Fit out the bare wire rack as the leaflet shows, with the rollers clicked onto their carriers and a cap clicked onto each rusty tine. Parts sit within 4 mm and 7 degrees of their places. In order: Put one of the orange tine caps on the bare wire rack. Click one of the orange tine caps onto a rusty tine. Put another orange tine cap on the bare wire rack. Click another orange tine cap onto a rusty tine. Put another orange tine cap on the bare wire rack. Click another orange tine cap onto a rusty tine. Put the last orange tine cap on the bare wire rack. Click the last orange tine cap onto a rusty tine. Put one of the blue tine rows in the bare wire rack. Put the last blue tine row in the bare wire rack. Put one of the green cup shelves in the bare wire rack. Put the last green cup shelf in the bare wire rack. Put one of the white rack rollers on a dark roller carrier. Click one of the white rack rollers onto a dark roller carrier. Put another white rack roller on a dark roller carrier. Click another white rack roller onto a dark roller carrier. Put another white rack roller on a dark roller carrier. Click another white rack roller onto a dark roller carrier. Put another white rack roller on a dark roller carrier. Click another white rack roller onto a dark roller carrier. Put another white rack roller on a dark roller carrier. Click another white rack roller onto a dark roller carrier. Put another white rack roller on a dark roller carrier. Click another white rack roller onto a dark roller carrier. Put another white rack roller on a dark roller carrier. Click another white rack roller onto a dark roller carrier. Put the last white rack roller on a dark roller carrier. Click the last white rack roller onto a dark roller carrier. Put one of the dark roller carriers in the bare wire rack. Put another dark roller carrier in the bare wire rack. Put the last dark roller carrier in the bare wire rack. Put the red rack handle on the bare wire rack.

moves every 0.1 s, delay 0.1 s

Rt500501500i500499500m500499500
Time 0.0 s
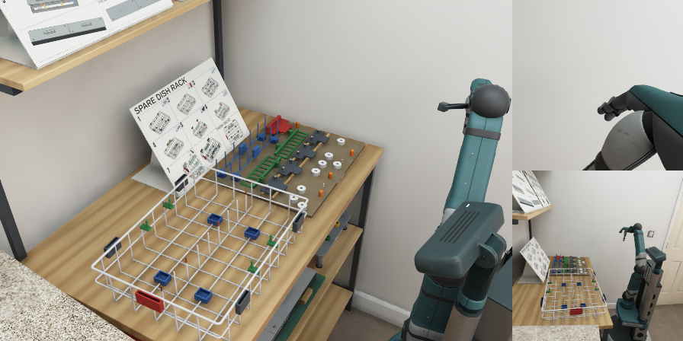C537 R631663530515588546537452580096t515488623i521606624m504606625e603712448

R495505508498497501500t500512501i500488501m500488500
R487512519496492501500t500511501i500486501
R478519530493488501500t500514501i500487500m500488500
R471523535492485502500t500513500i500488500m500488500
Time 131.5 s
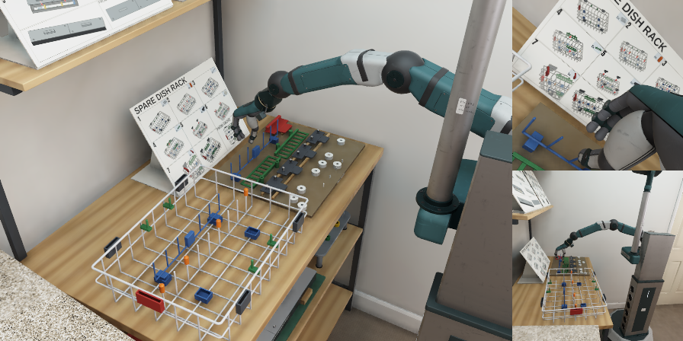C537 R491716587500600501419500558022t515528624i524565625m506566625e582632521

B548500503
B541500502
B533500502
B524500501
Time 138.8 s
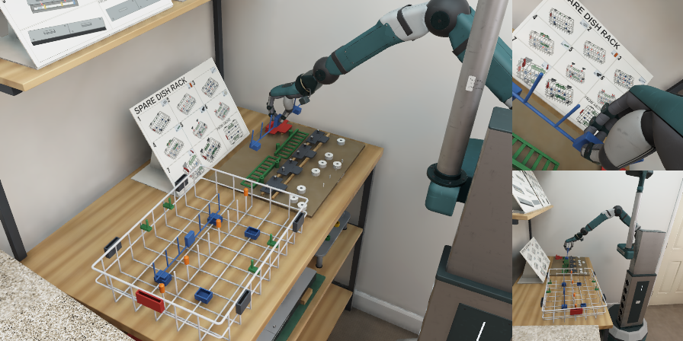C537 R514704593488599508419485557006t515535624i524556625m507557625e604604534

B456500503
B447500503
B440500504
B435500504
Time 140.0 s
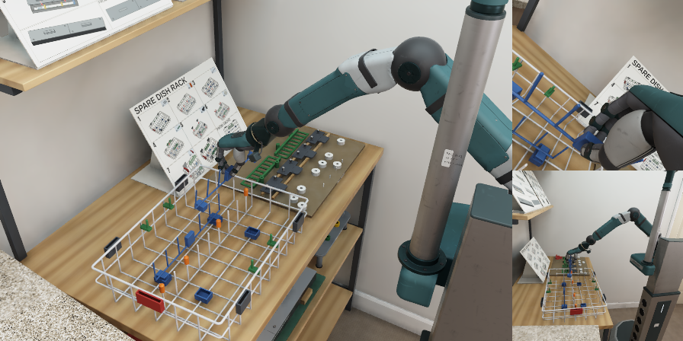C537 R478704522488599508417485554006t516535624i524556625m506557625e570604466

B457500503
B466500502
B476500501
B487500501
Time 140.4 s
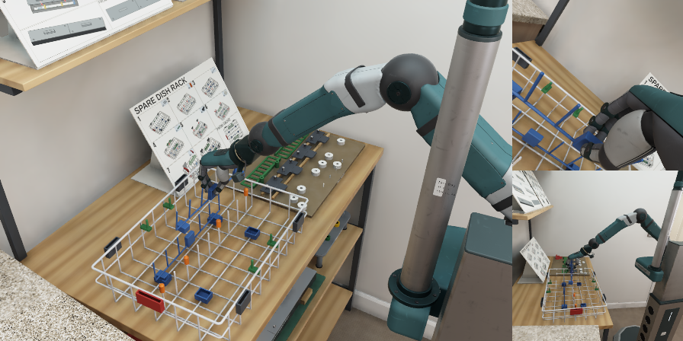C537 R470704506487599508417485554006t516535624i525556625m506557625e562604449

hold
hold
hold
hold
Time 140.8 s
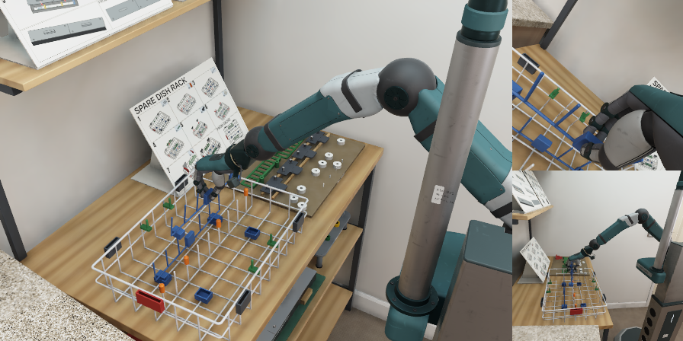C537 R468704501487599508417485553006t516535624i525556625m506557625e561604446

hold
R507509492
R514520483500499500500
R518527475500498500500
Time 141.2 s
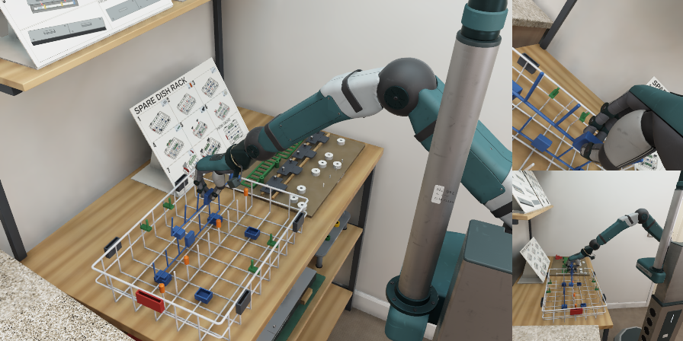C537 R469705500487599508417485553006t516535624i525556625m506557625e561603446

R520530472500498500500
R521532473500498500500
R520533475500498500500
R513532482
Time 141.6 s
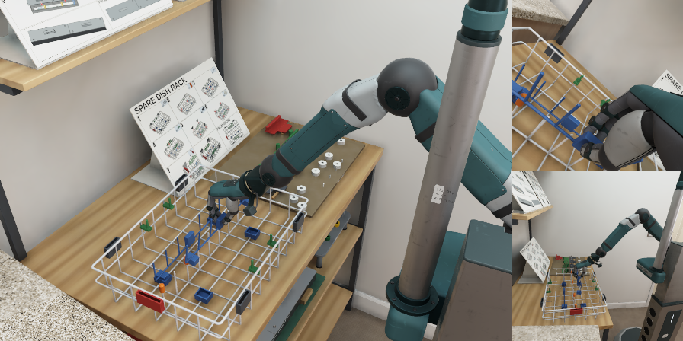C537 R477717490487599508415485551006t516535624i525556625m506557625e560603444

R507531490499499499500
R502527496
R501522498
R500513499
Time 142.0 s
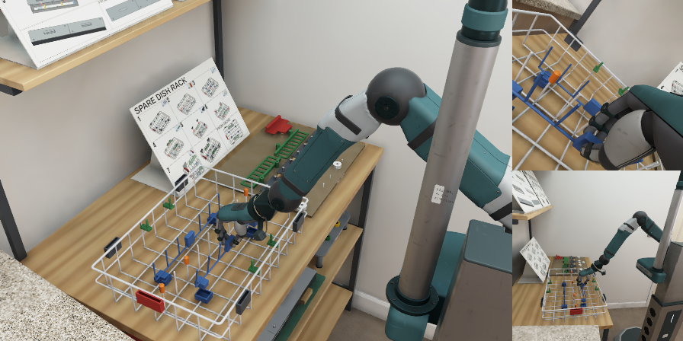C537 R481730485488599507415486550006t516535624i525556625m506557625e556608445

hold
hold
hold
R500501501501499501500
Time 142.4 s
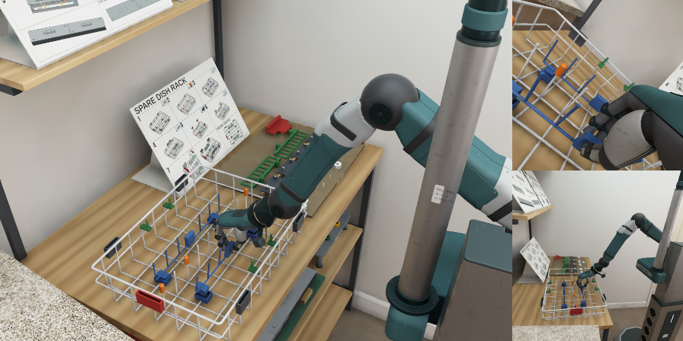C537 R481733484488599507415486550006t516535624i525556625m506557625e555611446

R500503501502499501500
hold
hold
hold
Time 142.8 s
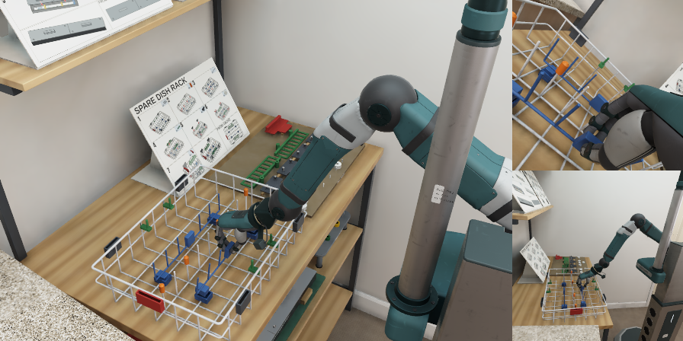C537 R481734485487599508414484549006t516535624i525556625m506557625e554612446

hold
R501501500
R501502499500499499500
R501503499
R500503500
hold
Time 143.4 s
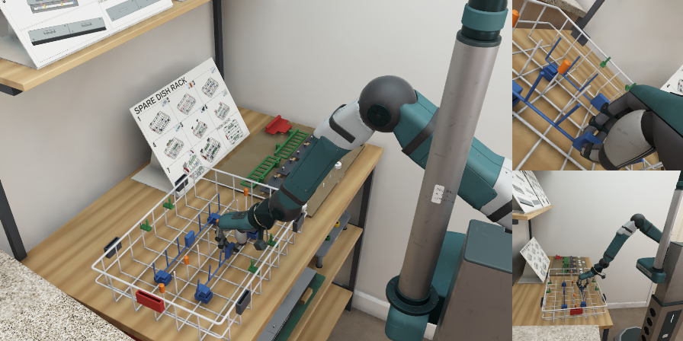C537 R481735485488599508414485548006t516535624i525556625m506557625e554612446

R501501500
hold
hold
hold
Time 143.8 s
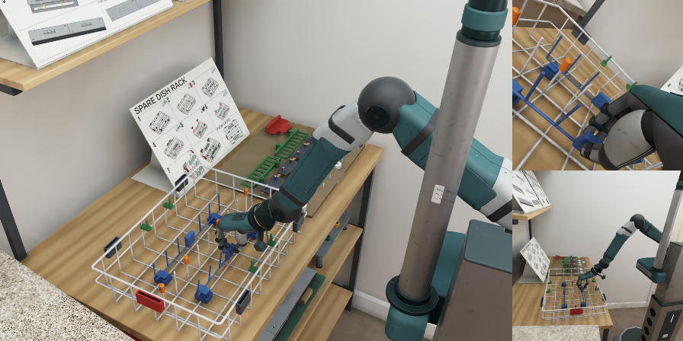C537 R481736485488599509414485548006t516535624i525557625m506557625e554613447

hold
hold
R500500499
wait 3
R501500499
R502500498
R503500498
R502501499499500499500
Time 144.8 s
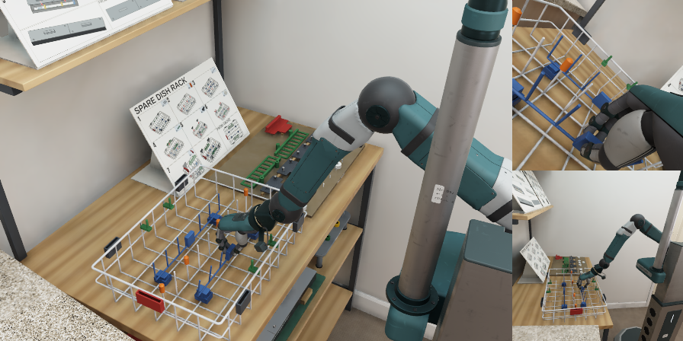C537 R481736484488599508414485548006t516535624i525557625m506557625e554613446

R500502500499500498500
R499504501498500497500
R498504501498500497500
hold
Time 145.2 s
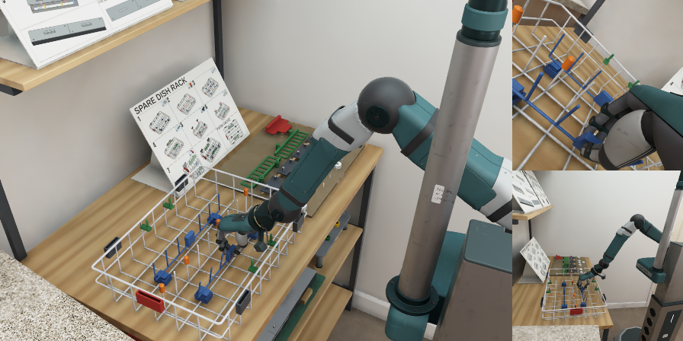C537 R481737484490599507413488549007t516535624i525557625m506557625e554613447

R500500500499500499500
hold
hold
R500500500499500499500
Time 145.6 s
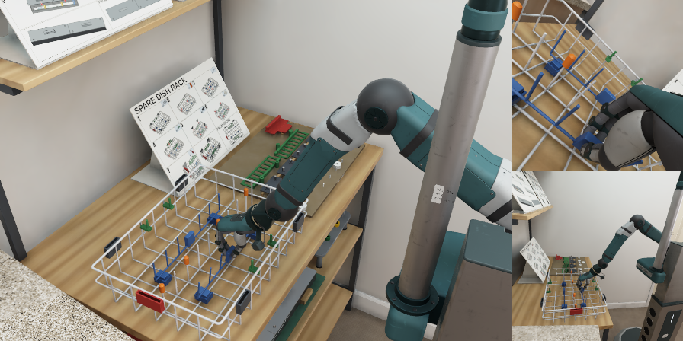C537 R481737484492600506413490549007t516535624i525557625m506557625e553614447

R499500500499500497500
R499500501498500497500
R499500501498500497500
R499500500498500497500
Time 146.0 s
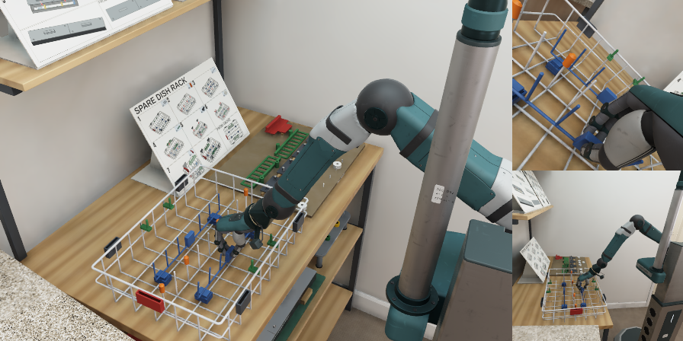C537 R481738485495600504413493549007t516535624i525557625m506557625e553614447

R499500500499500497500
R499500501499500497500
R499500501498500497500
R499500501498500497500
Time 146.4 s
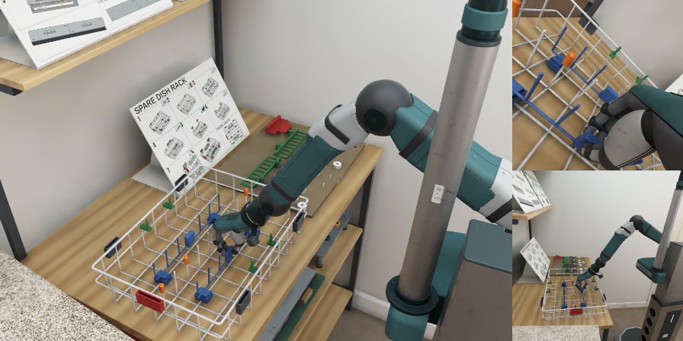C537 R480738485499600502413498549007t516535624i525557625m506557625e553614447

R499500500498500497500
R500500500
hold
hold
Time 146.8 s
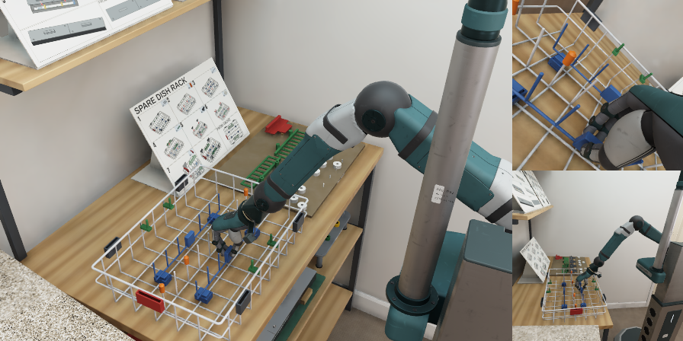C537 R480738485503600499413503549007t516535624i525557625m506557625e552615447

Rt501510497i499496499m500496498
Rt499500500i500499500m500499500
Rt500498500i500502500m500502500
Rt500496500i500504500m500504500
Rt500496500i500505500m500505500
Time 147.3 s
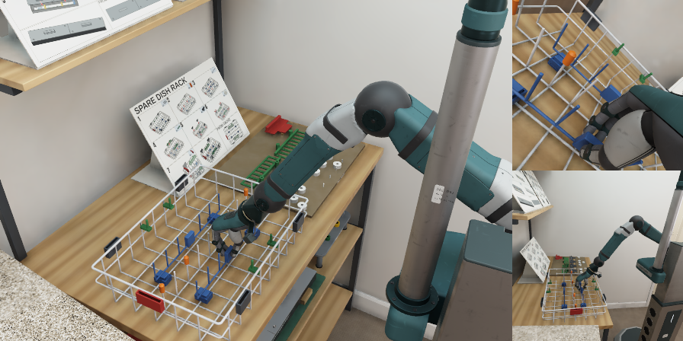C537 R480738485503600500413502549011t516533624i525558625m507559626e553615447

hold
R500500500t500499500i500503500m500503500
Ri499502500
hold
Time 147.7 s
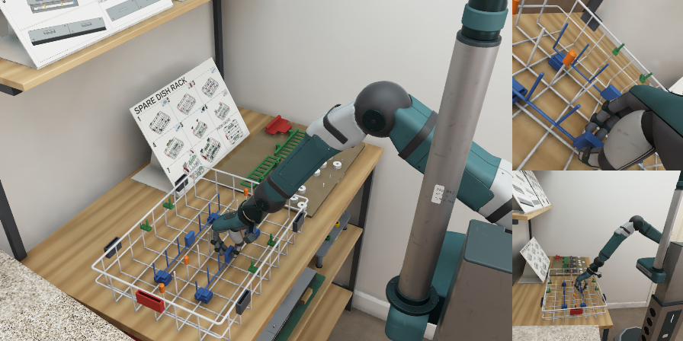C537 R480738485503600499413503549019t516530624i525563625m507564626e553615447

Rt500499500
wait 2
R500487500t499501500i500499500m500499500
R499474500
R492465502500499499500
